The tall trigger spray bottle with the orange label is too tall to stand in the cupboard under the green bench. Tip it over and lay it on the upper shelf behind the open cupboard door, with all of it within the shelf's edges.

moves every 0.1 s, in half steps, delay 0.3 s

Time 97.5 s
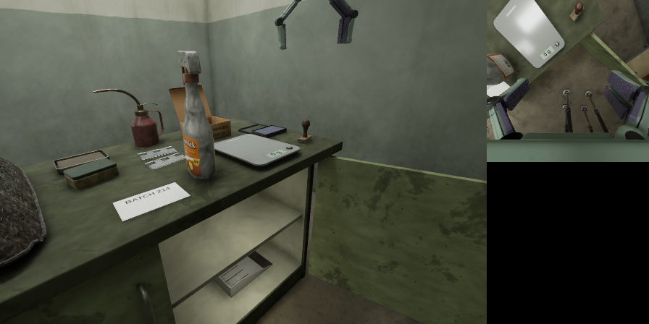C523 R537494396505600506600495506120e620452370

hold
R496500505498506501500
R486498512494516502500
R477500515491526504500
R471504514489534505500
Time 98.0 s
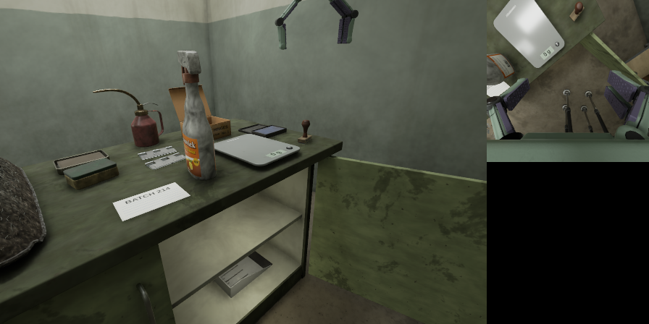C523 R537494396505600505600495504120e620452370

R462506511487542509500
R453510509483548514500
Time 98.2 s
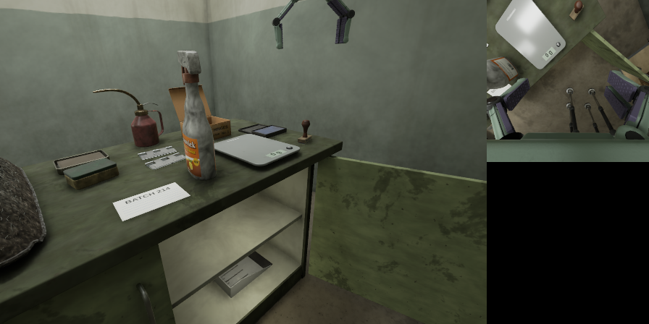C523 R535494397504600502600496498120e618452370

R446514505479552519500
R440516499478552522500
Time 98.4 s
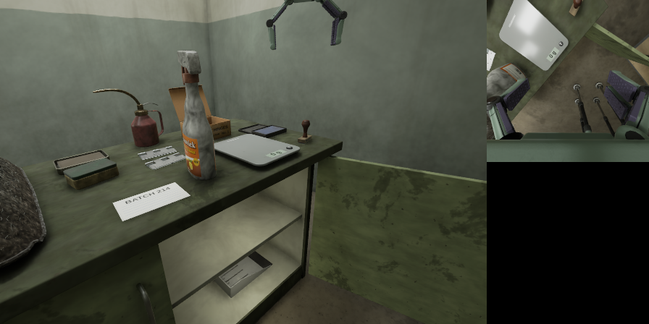C523 R532494399502600497599498484120e615452372

R439518495478550524500
R435520492477550527500
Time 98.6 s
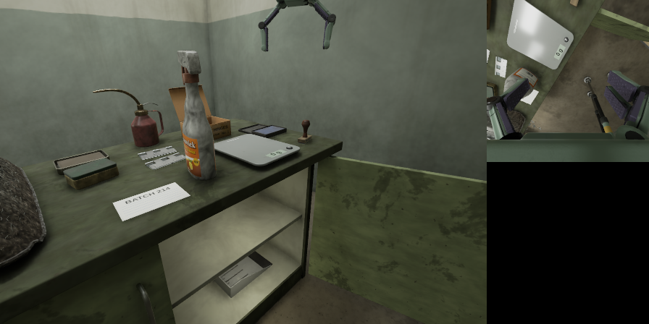C523 R525496399493599488592502460120e611455374

R437522491475548528500
R436522487473546528500
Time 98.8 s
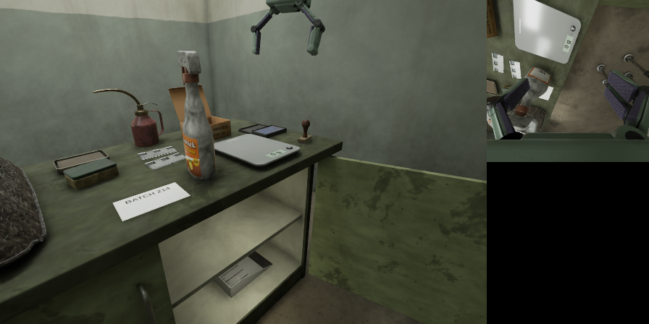C523 R518498399481597482582505443120e610458375

R442520488474540526500e512554507
R447518489476536525500e517556503
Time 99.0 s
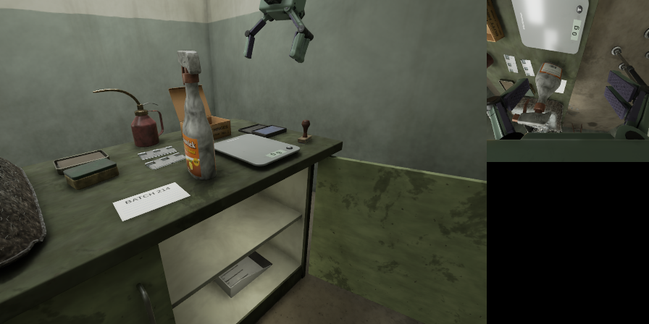C523 R511501398468592478569507428120e611463376

R457514490481528522500
R467510490485520517500
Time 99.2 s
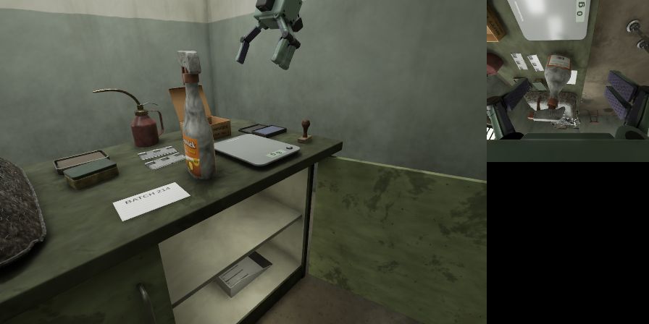C523 R506502397459588476560505420120e612466376

R480506494491512511500
R492504498496506505500
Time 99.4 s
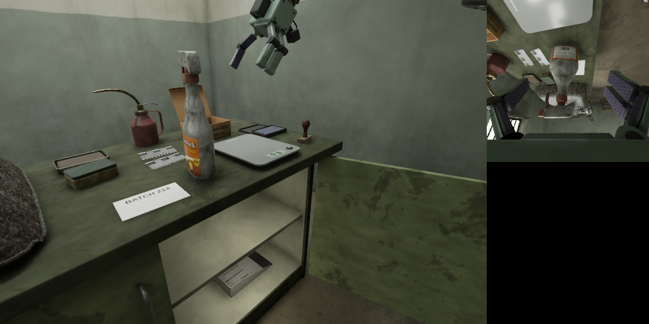C523 R499505395446580474546502411120e613474377

hold
hold
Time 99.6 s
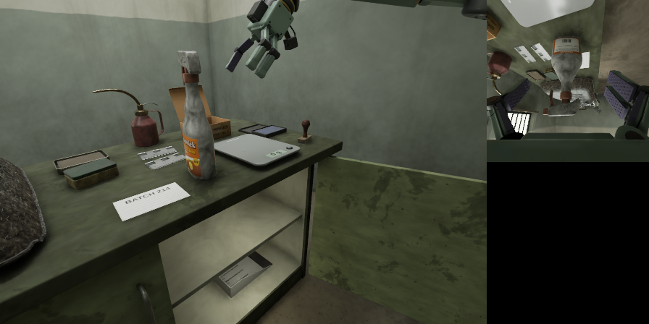C523 R497505395442577474542500409120e614476377

R498500501
R489508498
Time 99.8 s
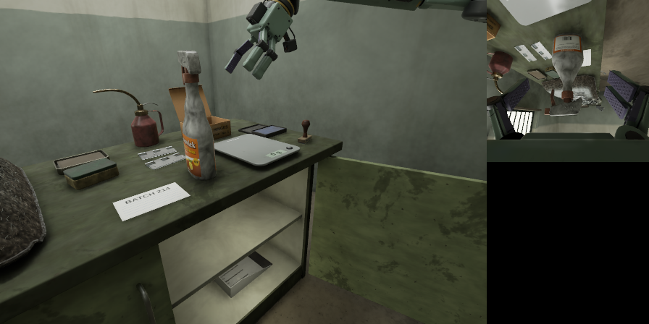C523 R497505395441577474541500409120e614476377

R476516492500498500500
R466526489500494500500
R462534486500494500500
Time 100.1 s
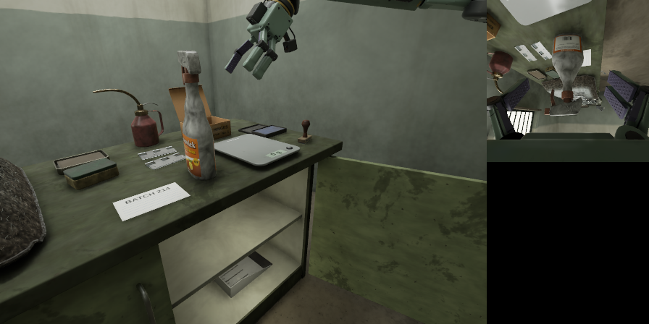C523 R496505395441577474541500409120e614476377

R458544484500494500500
R455550482500494500500
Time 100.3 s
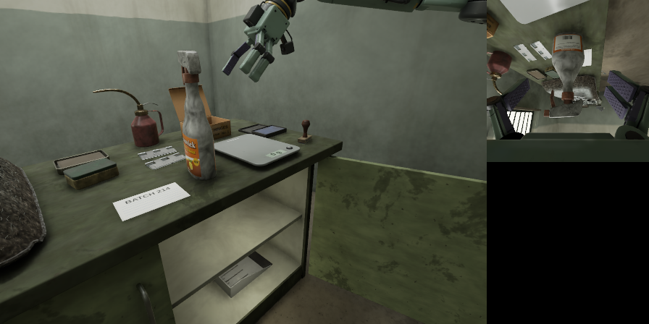C523 R494507394441577473542500409120e612477377

R452556479500494500500
R453558476
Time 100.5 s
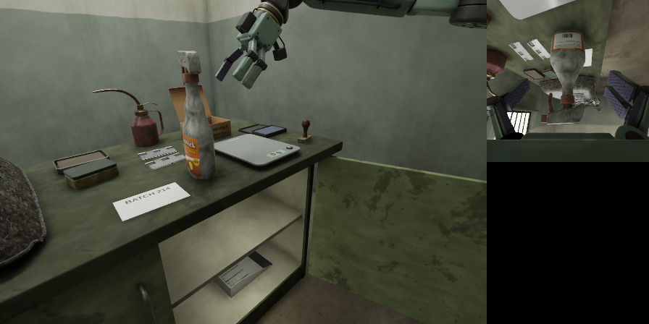C523 R490511392442577472544500410120e609478378

R459554477
R466544481
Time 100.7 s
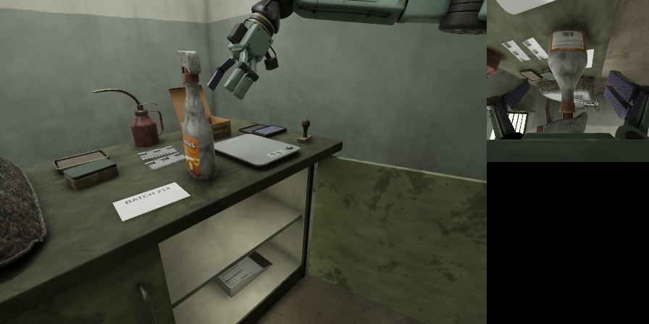C523 R484518390443577470547500412120e602482379

R471538485
R475532488
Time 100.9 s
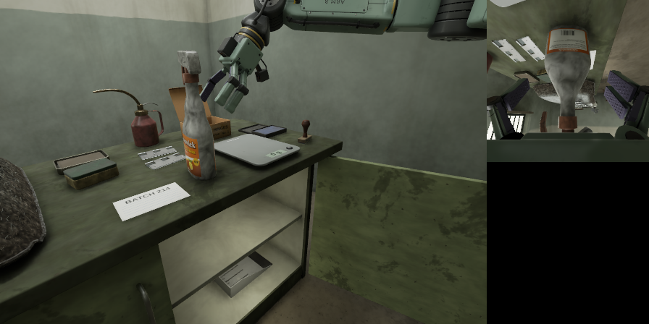C523 R478524387444577469548500412120e598485379

R482524490
R487516494
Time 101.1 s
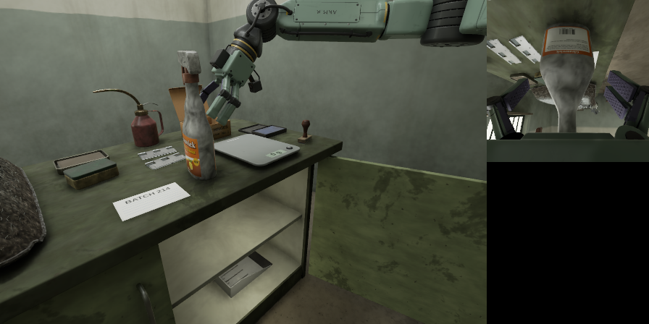C523 R475529385444577469547500412120e596487379

R493508497
hold
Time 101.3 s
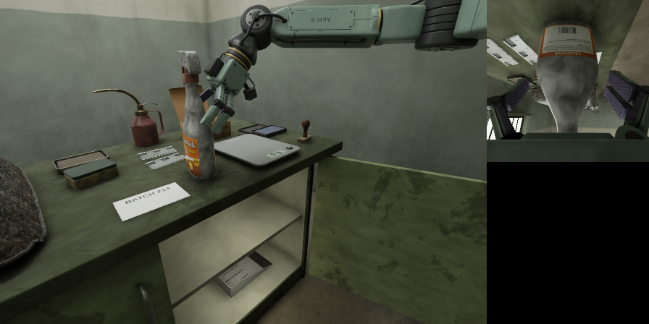C523 R473532384444577469548500412120e595487379

hold
R500500500500500500460
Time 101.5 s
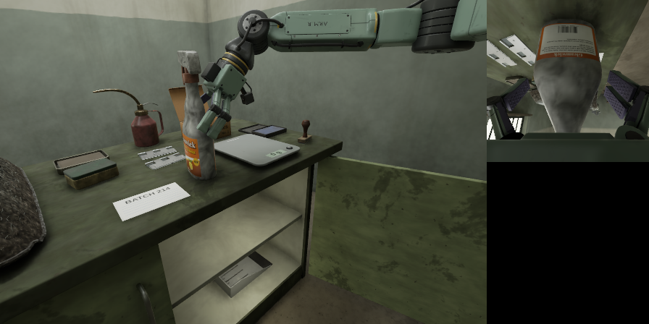C523 R471533383443577470547500412120e593488379

R500500500500500500460
R500500500500500500460
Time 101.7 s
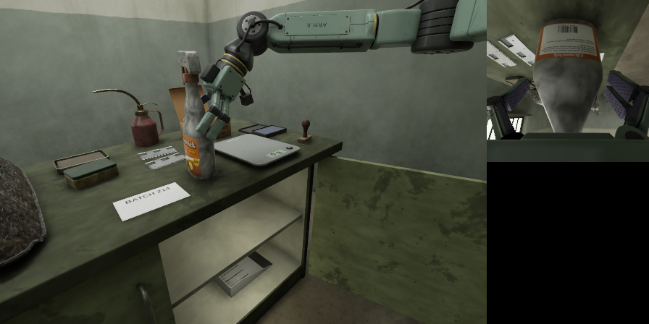C523 R471534383443577470547500412120e593488379

R500500500500500500460
R500500500500500500460
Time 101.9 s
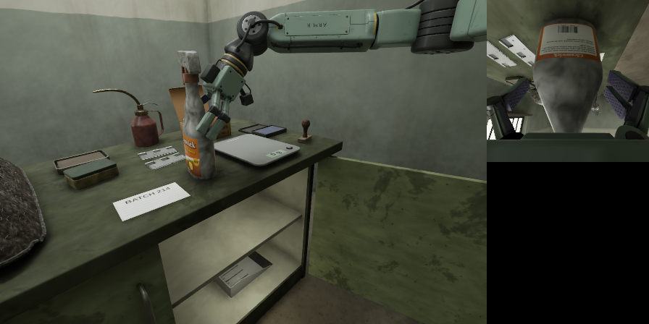C523 R471534383443577470547500412118e593488379

R500500500500500500460
R500500500500500500490
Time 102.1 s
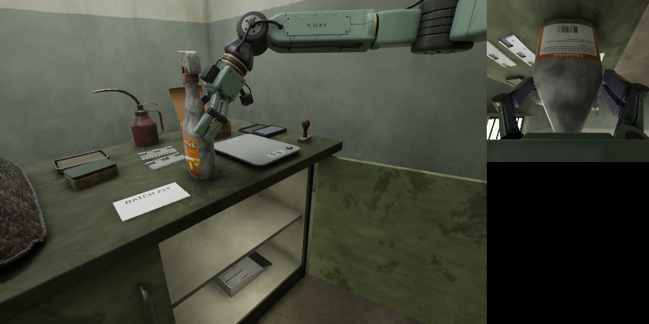C523 R471534383443577470547500412105e593488379

R500500500500500500490
R500500500500500500490
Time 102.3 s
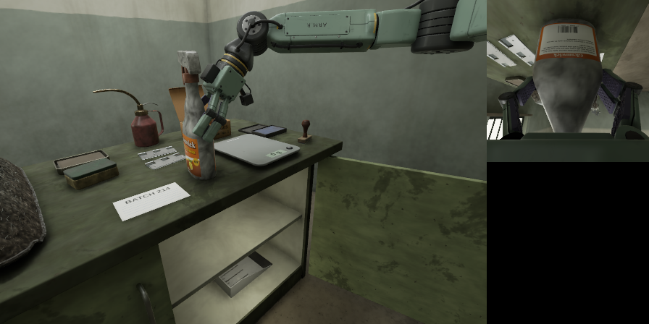C523 R471534383443577470547500412101e593488379

hold
hold
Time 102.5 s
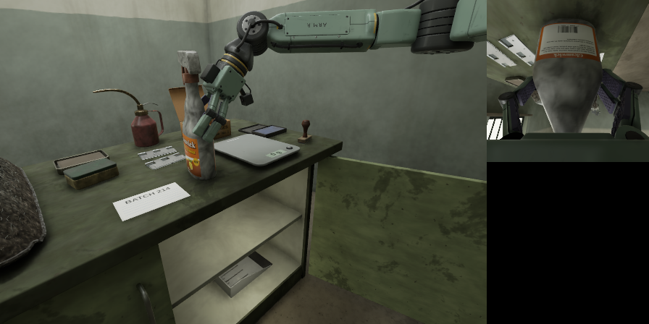C523 R471534383443577470547500412101e593488379

hold
R500496500504496502500
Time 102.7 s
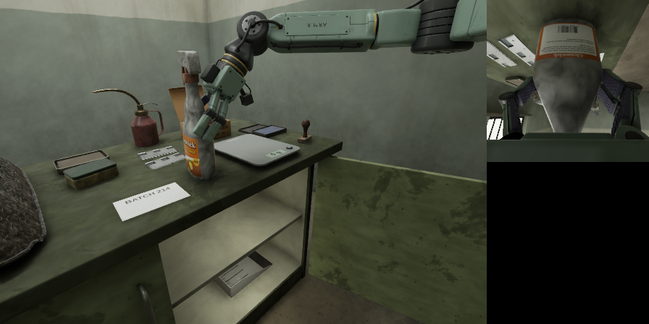C523 R471534383443577470547500412101e593488379

R502490499507492503500
R503482501511486505500
R506474501514482507500e504502499
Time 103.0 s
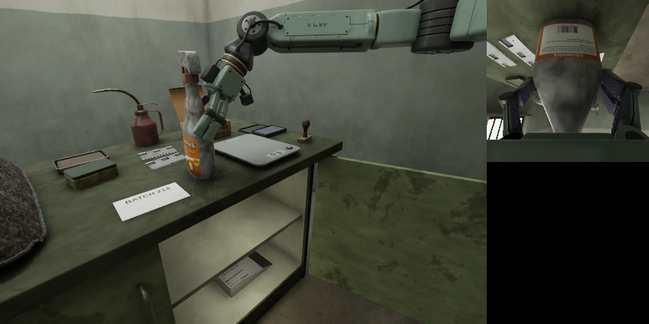C523 R471534383443577470547500412101e593488379

R508470502517480508500e507496500
R514468500520476508500e510494501
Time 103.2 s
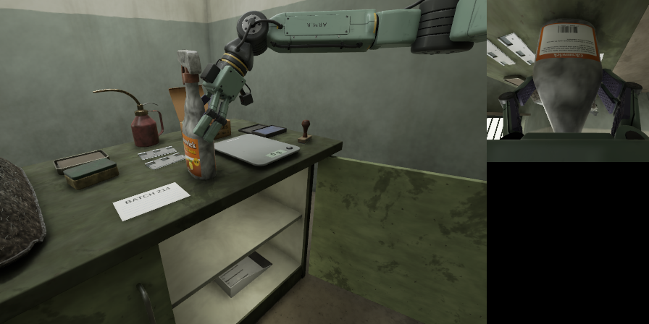C523 R471533383444577470551503414101e593488379

R519470500521474510500e519494500
R522474500522476512500
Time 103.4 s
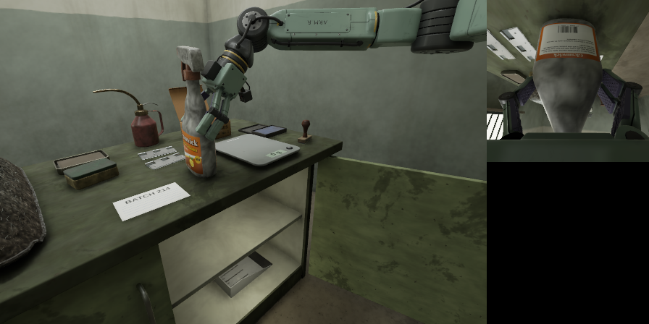C523 R472531383444577470556508417101e594488379

R527478501524474511500
R531480499524474511500
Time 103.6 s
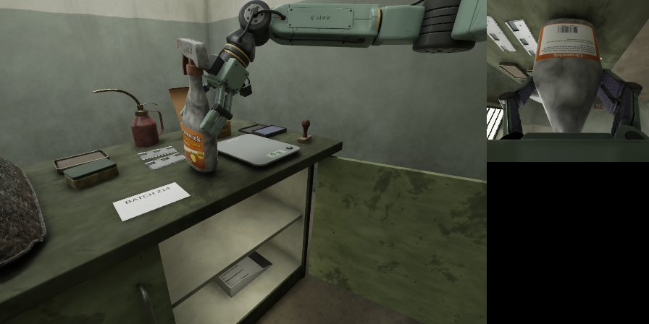C523 R474528383444578471564518425101e596488379

R535482499524476511500
R537486497524476511500
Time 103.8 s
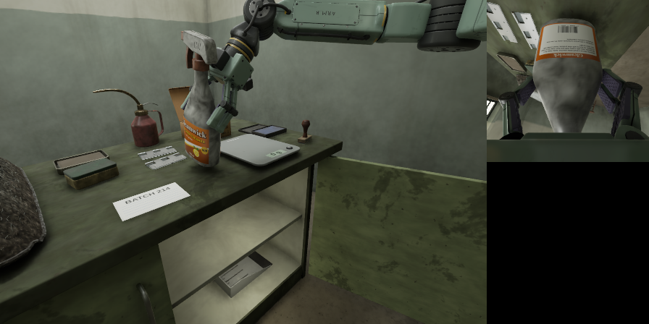C523 R476526383443578473570528434101e599487379

R540490500525476510500
R542492499525478510500
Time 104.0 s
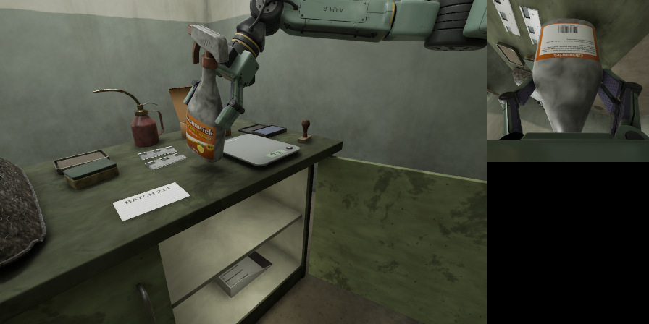C523 R480524383443578474574537444101e604487378

R544492497525478510500
R547494498525478510500
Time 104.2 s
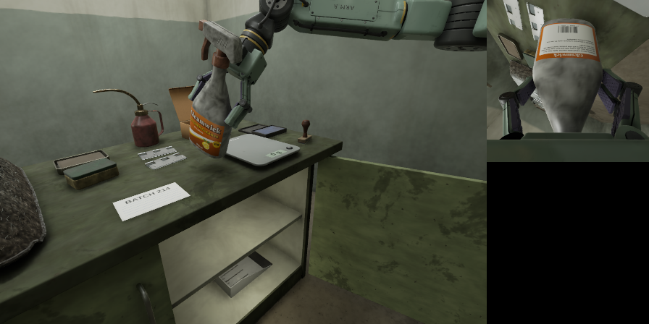C523 R484523383442578477577545455101e608488378

R549498499527478508500
R550502496527478508500
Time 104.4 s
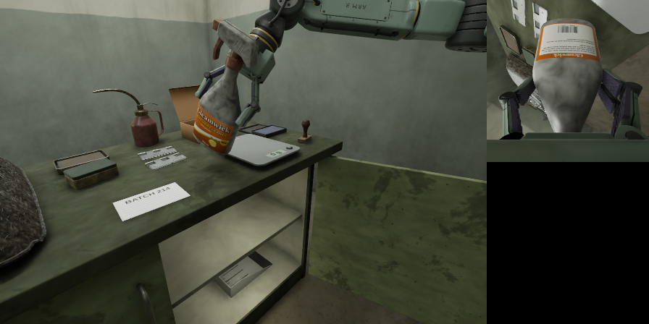C523 R487523383441578479579550464101e611488377

R552504495527480508500
R554504495527480508500
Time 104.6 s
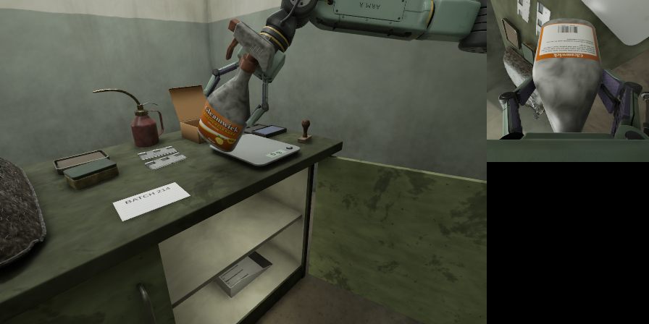C523 R492523383440578482579556476101e617489376

R555506497528480510500
R554508495528480510500
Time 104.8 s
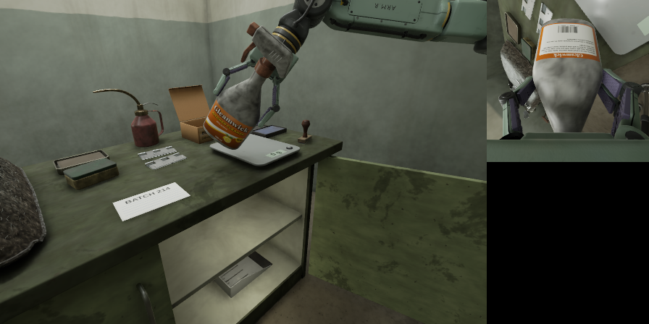C523 R499523382438577486578562492101e626491372

R555510493529480507500
R558514493530480506500
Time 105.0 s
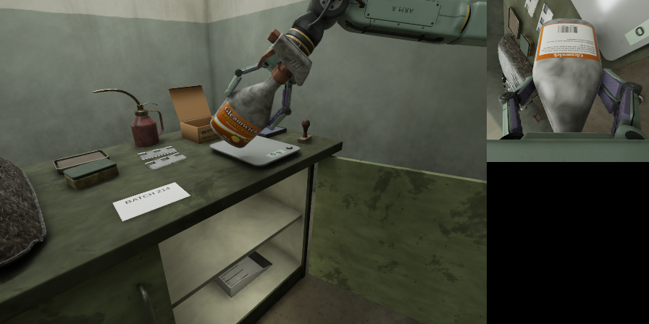C523 R505524382436576489576565505101e634494368

R558516493530480506500
R555516493529482507500
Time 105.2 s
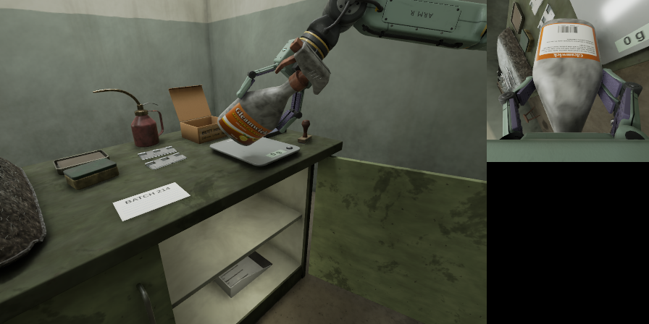C523 R511526382434575493573566518101e640496364

R554518491530482506500
R554518491529482505500
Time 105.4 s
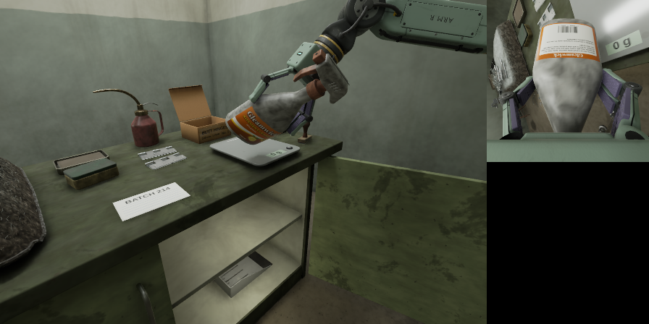C523 R517528381432573497569565531101e647499359

R556522490531482504500
R553522489532482505500
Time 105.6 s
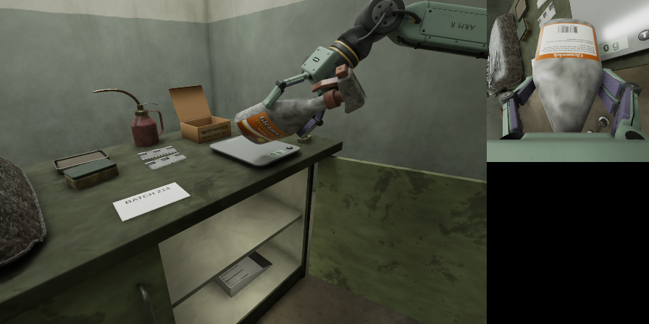C523 R522530380431572499566564541101e650501355

R551524486532482505500
R547524488531484504500
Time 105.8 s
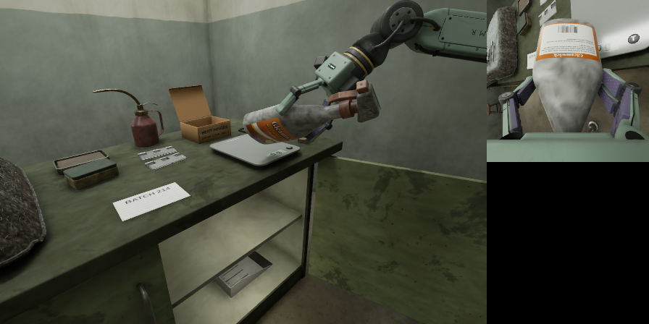C523 R529533379429570503560558555101e659506345

R546528486532484501500
R543528486530484502500
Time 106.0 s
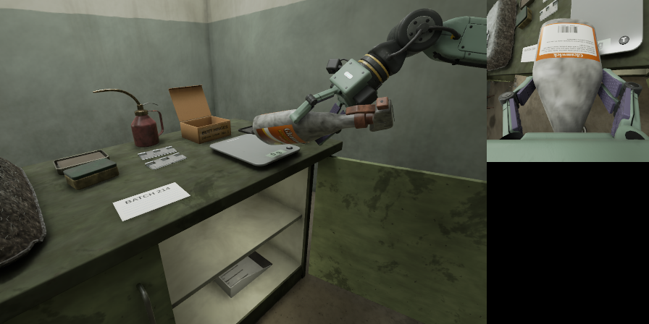C523 R534535378427568506556553564101e661507341

R542530484532482501500
R538530485532484501500
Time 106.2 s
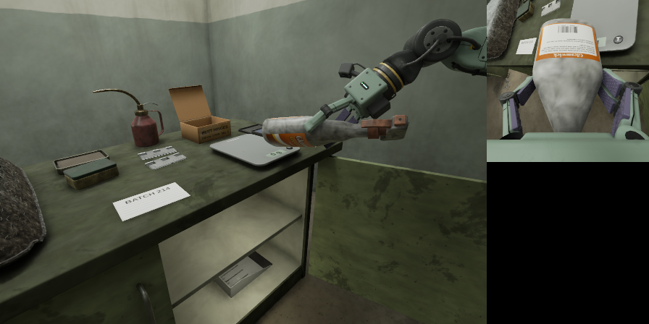C523 R540539377426566511549544575101e667512329

R534530482531484499500
R530530480531484499500
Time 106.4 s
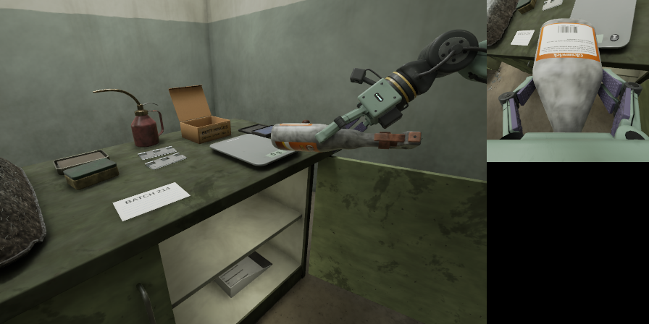C523 R544542375425565513545537581101e669513325

R525528484528486499500
R519524485523488499500
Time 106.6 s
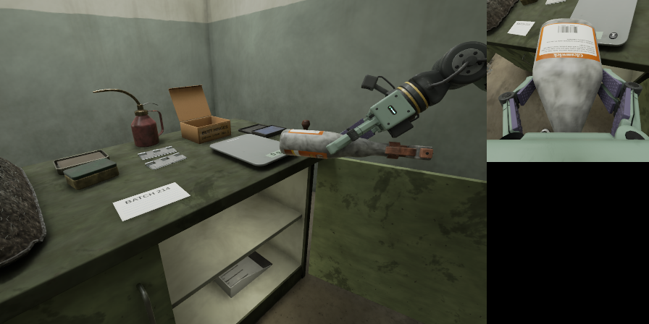C523 R549547373423562516539524589101e672515313

R513518487518490498500
R509512489513494498500
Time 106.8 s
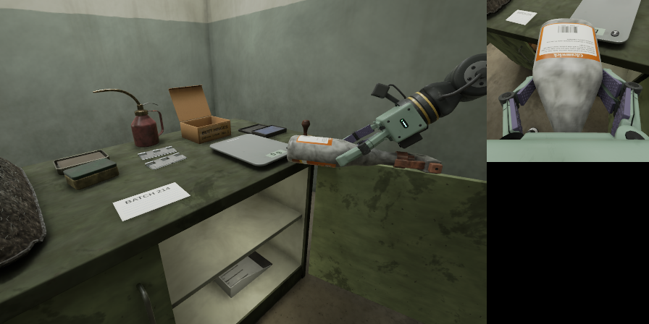C523 R552550371422560519533513593101e674516307

R506506494509496499500
hold
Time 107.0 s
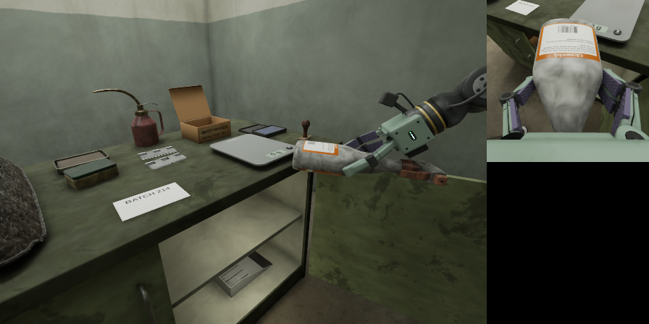C523 R553553370422559520530507595101e674516304

hold
hold
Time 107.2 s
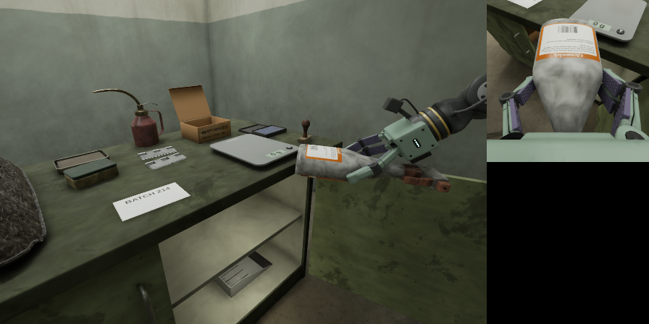C523 R555555369422559521527500596101e675516301

R500498500e497510495
R500508500e498518494
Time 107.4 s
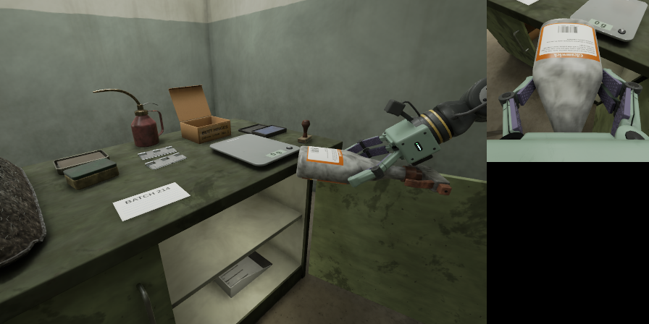C523 R555555369422559521526500596101e675516302

R503520501e499526496
R502532499e501534497
